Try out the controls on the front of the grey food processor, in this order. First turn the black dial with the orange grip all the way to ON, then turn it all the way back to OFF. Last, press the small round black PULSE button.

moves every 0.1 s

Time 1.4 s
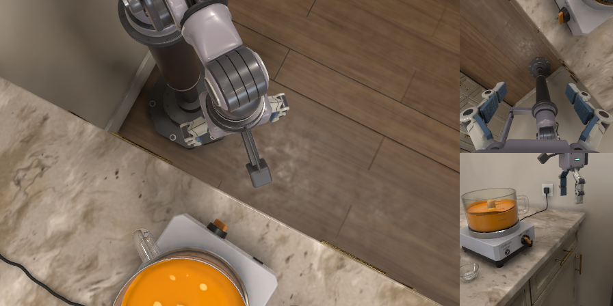C583 R502656282500600500404500472106

R500500500500500500460
R502503498497501502460
R505509495493503504460
R507514491490505507460
R509517489487506509466
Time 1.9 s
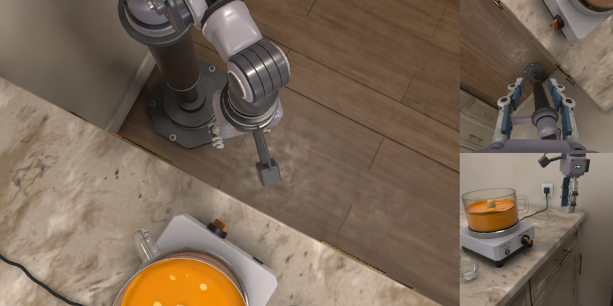C583 R505660279491599489403489477041

R509519488486506510500
R509519488486506510500
R508518487486506509500
R508518487486506509500
R507519487486506510500
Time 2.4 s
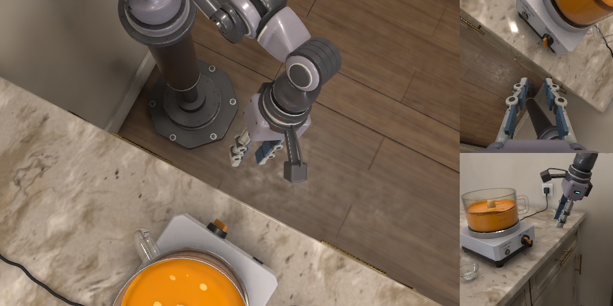C583 R509671272471589466406467494033

R507518487485506510500
R506518487486506509500
R505518486486506509500
R503518485486506510500
R501518485486506510500
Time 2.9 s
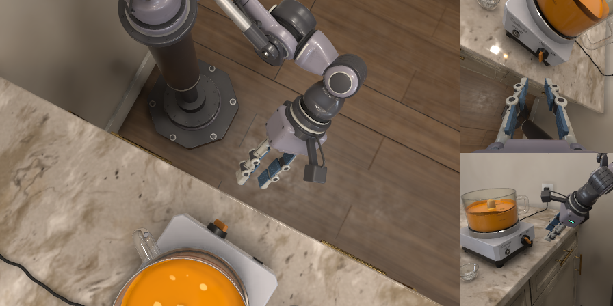C583 R511681265450570449414451516033

R499517485486507509500
R497516484486507509500
R495515483486506510500
R492514483486506510500
R490511486488505508500
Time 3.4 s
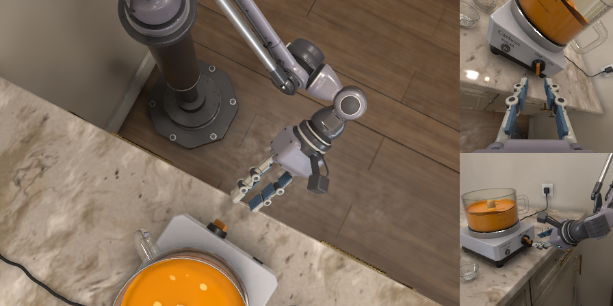C583 R508689256433544440428443540033

R490507489490504506500
R493504494494503504500
R497502498
hold
R500500500500500500500
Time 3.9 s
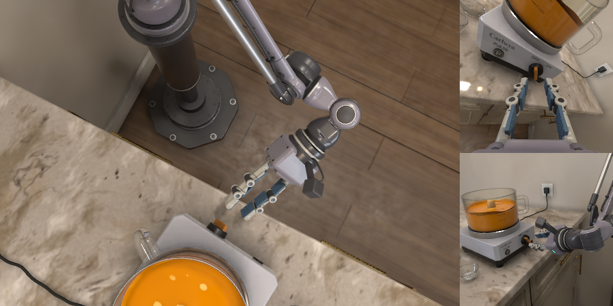C583 R506691254429536440432443546033

hold
R500500500500500500487
R498502497
R494505493
R490507490
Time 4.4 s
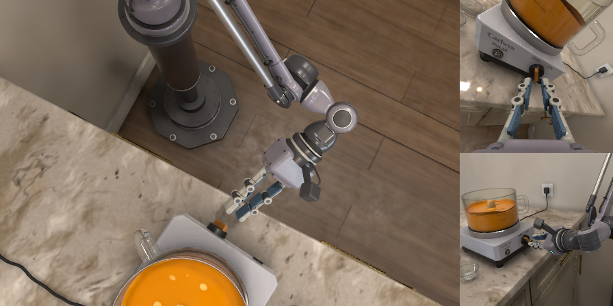C583 R504692252429536440432443546020

R487508488
R489507489
R492504493
R496502496
R498501498
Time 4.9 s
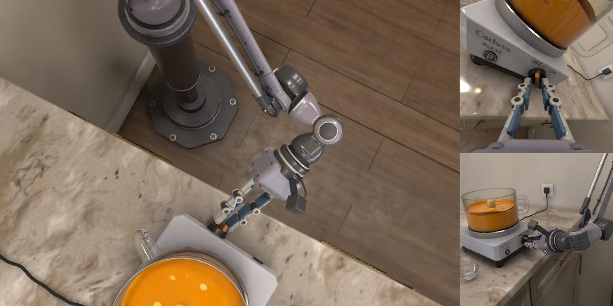C583 R499694248429536440432443546020

hold
hold
R500500500500500500487
hold
hold
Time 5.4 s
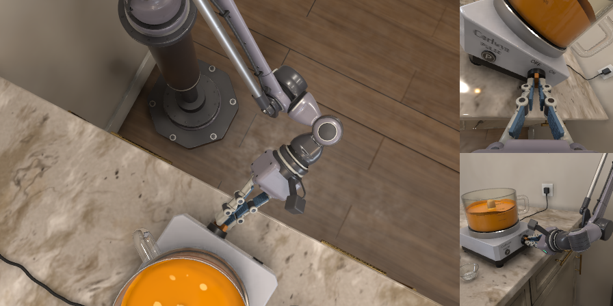C583 R499694248428536440432443547008

hold
R501501500499500499497
R501501500497500495500
R501500500494500490500
R501500500492500486500
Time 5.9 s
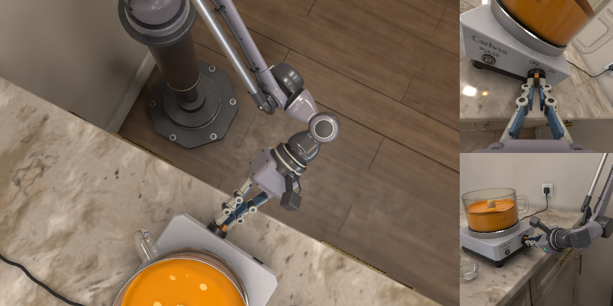C583 R499694248432538438428453550008

R501500500490500484497
R501501500490500484500
R501501500490500484497
R501501500490499484497
R501501500490499484500
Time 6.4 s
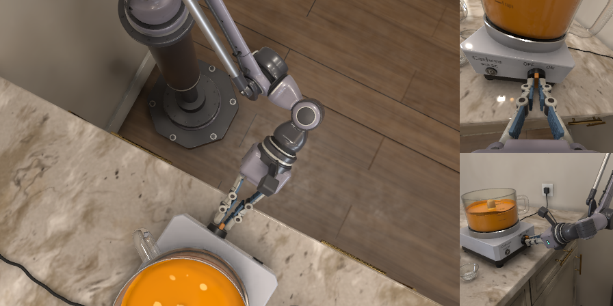C583 R498694248444543430419485556008

R501501500490500484500
R501501500490500484500
R501501500490500484500
R501501500490500483500
R502501500489500483500
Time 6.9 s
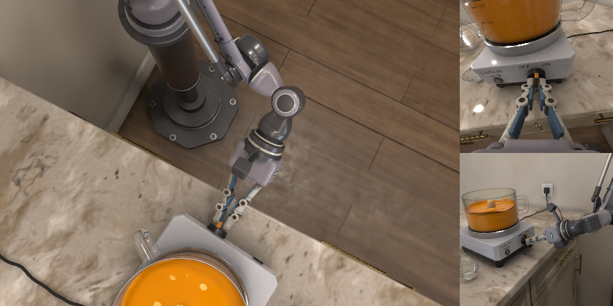C583 R498694248456543421419520556008

R502501500490500484500
R502501500490499484500
R502501500490499484500
R502501500491499485500
R502501500492499486500
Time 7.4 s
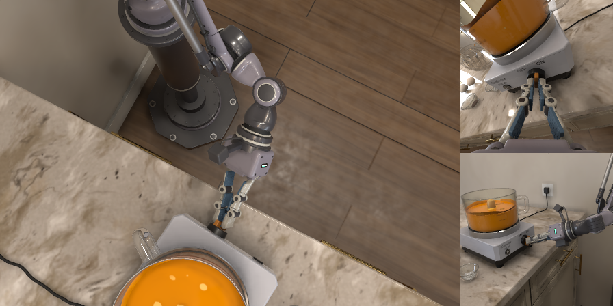C583 R498694248467537413429551549008

R502501500493500489500
R502501500495500492500
hold
hold
hold
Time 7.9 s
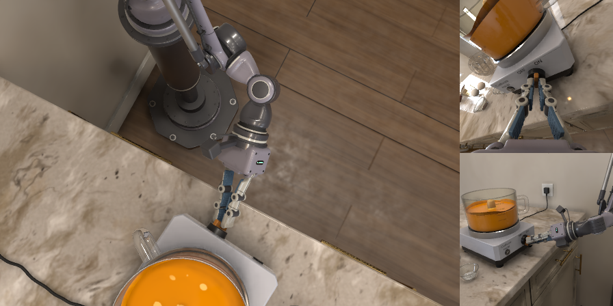C583 R498694248470535411434559546008

R503500499503499503500
R503500499506499508500
R503500499508499512500
R503500499510499515500
R503500499511499516500
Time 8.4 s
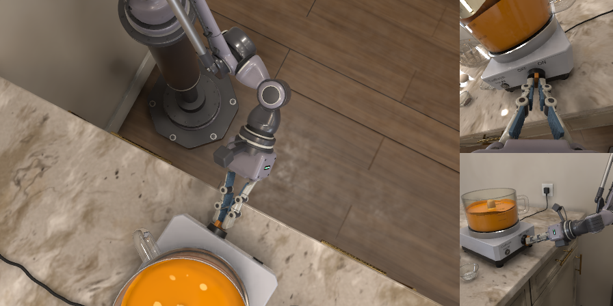C583 R498694248462540417424538553008

R503500499511499516500
R503500499510499515500
R503501499510499515500
R503501499511499516500
R503501499511499516500
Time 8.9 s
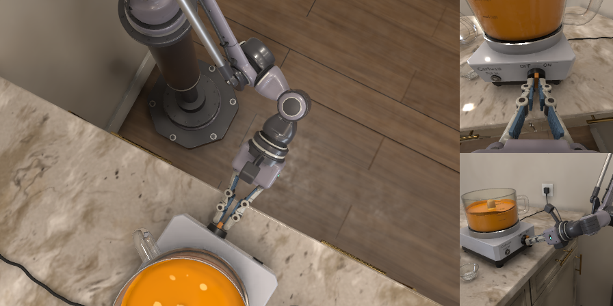C583 R498694248450543425418503557008

R503501499511499515500
R503501499511499515500
R503501500511499516500
R503501500511499516500
R503501500511499515500
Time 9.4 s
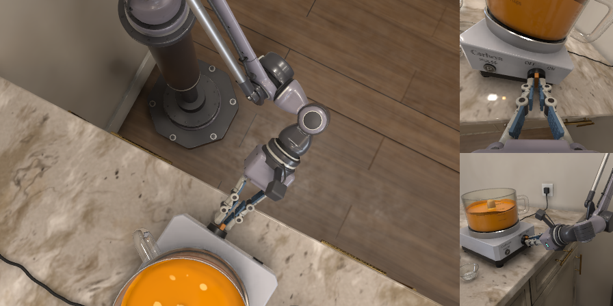C583 R499694248437541434422468554008

R503501500511499515500
R503501500510499515500
R502501500510499513500
R502501500508499510500
R502501500505500508500
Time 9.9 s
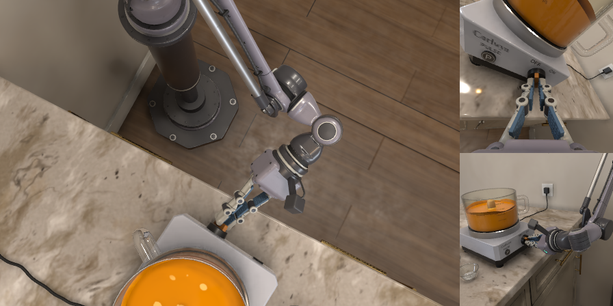C583 R499694248428536440433443547008

R502501500503500504500
hold
hold
R500500500500500500500
hold
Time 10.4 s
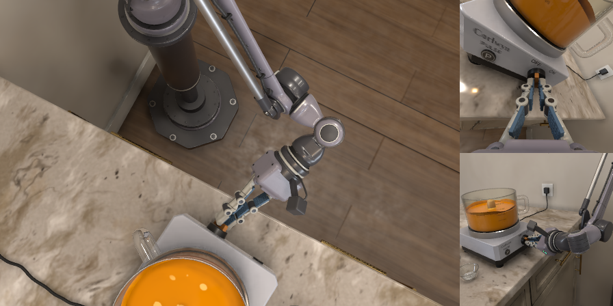C583 R499694248427535441434441547008

hold
hold
R500500500500500500511
hold
hold
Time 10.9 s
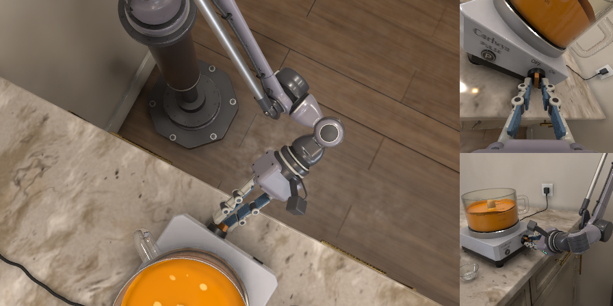C583 R499694248427535441434441547019

hold
R501500500
R508501505501499501500
R518501511501499500500
R530503506
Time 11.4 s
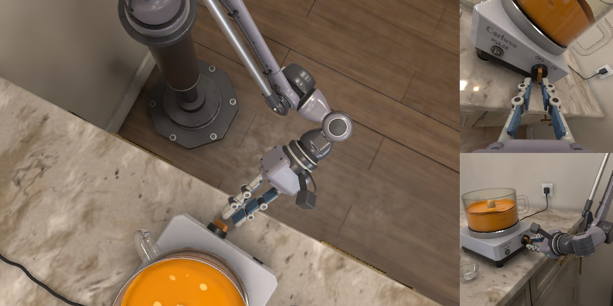C583 R504695250428535441434441546019

R538505494500500499500
R537506480499500499500
R529506470
R515505470499500499500
R503503475
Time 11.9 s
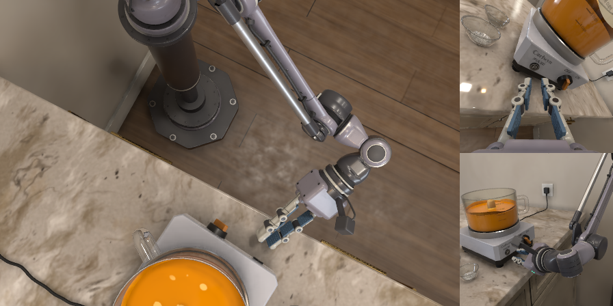C583 R518698238428536441433442547019

R497501485500499499500
R498500494
hold
hold
R500500500500500500481
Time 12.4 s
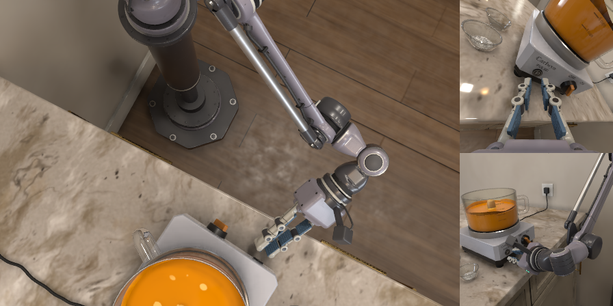C583 R518698235429536440432443546019

R499500499
R498500497
R497500496
R497500495
R497500496
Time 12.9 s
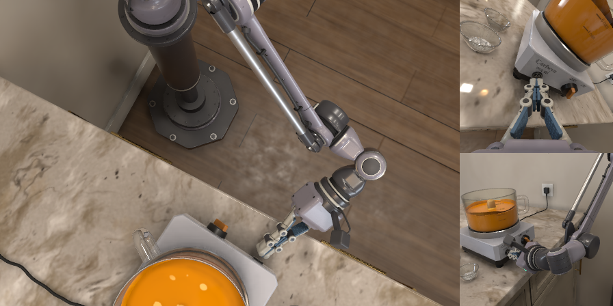C583 R516698233429536440432443546000

R498500496
R498500496
R498501497
R498501497
R498500497
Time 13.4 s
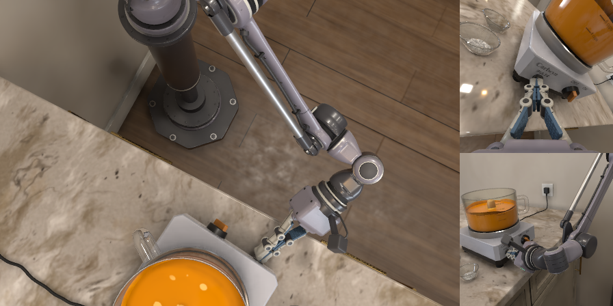C583 R516698232429536440432443546000

R498500497
R500500500
hold
hold
hold
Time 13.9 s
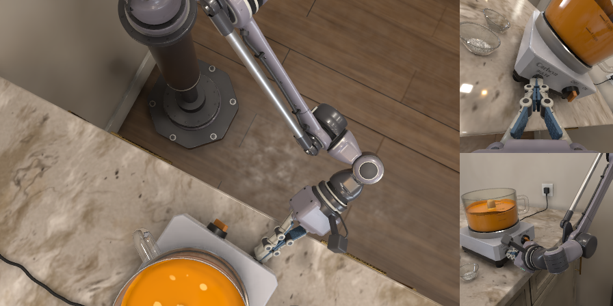C583 R516698232429536440432443546000

hold
hold
R505500509
R510500516
R509500513
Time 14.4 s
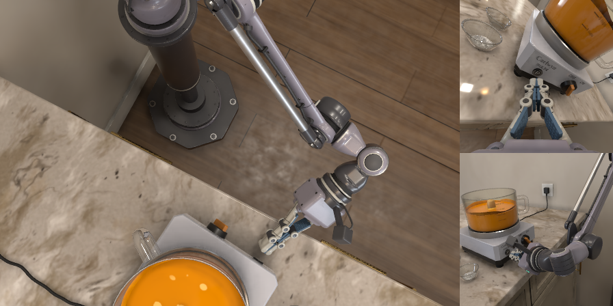C583 R518698236429536440432443546000

hold
hold
hold
R505494507500500500540
R510487515500500500540
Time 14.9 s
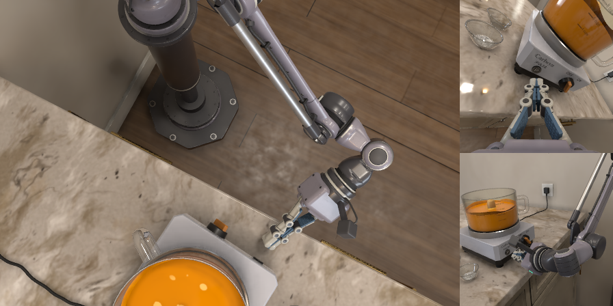C583 R520696239429536440432443546003

R514483522500500500540
R515482524500500500540
R514484521500500500540
R510488515500500500540
R505493508500500500540
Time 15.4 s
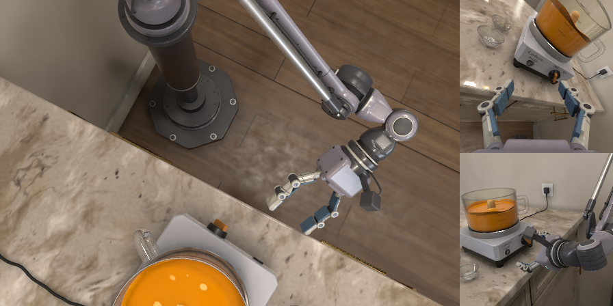C583 R527688249429536440432443546097

R501497502500500500521
hold
hold
R500501500
hold
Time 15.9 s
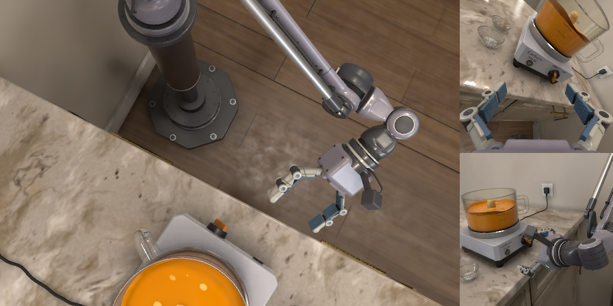C583 R527688249429536440432443546106

hold
hold
hold
hold
hold
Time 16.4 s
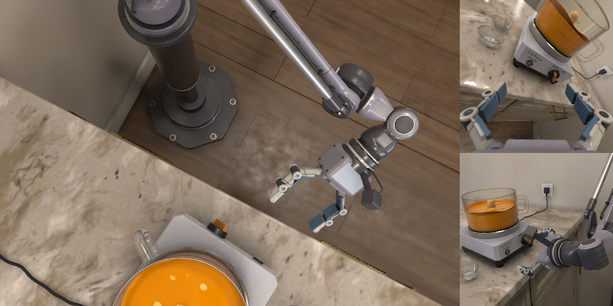C583 R527688249429536440432443546106

hold
hold
hold
hold
hold
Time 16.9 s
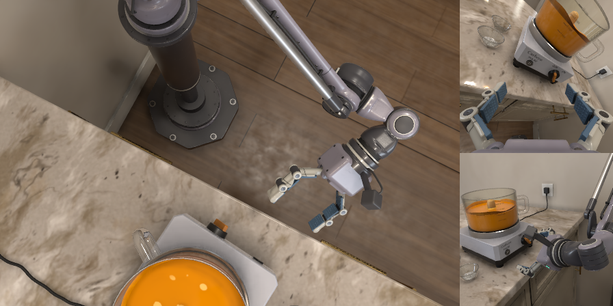C583 R527688249429536440432443546106

done
